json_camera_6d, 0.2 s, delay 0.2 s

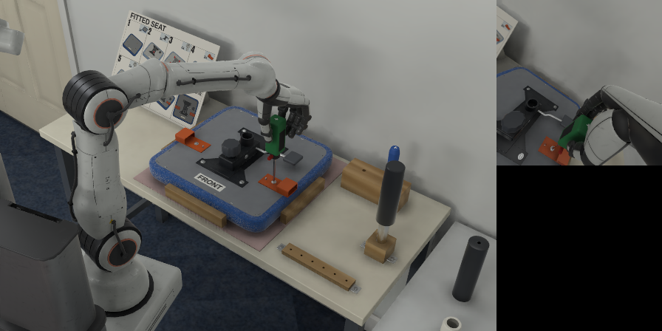R 75 -93 1753, -3 76 65, 62 -50 61, 36, tips 22 37 176, 31 93 179, 6 94 178, -18 86 173, -39 89 155. Base. Camera 1298, 0 -77 -64
{"arm": {"position": [0.075, -0.093, 1.753], "rotation": [-0.786, -0.416, 0.457, 0.617, -0.499, 0.608], "gripper": 0.036, "thumb": [0.022, 0.037, 0.176], "index": [0.031, 0.093, 0.179], "middle": [0.006, 0.094, 0.178], "ring": [-0.018, 0.086, 0.173], "little": [-0.039, 0.089, 0.155]}, "base": [0.000, 0.000, 0.000]}

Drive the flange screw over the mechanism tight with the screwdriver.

{"arm": {"position": [0.074, -0.089, 1.756], "rotation": [-0.786, -0.417, 0.457, 0.617, -0.498, 0.609], "gripper": 0.021, "thumb": [0.026, 0.071, 0.165], "index": [0.029, 0.071, 0.172], "middle": [0.006, 0.084, 0.174], "ring": [-0.018, 0.086, 0.173], "little": [-0.039, 0.089, 0.155]}, "base": [0.000, 0.000, 0.000]}
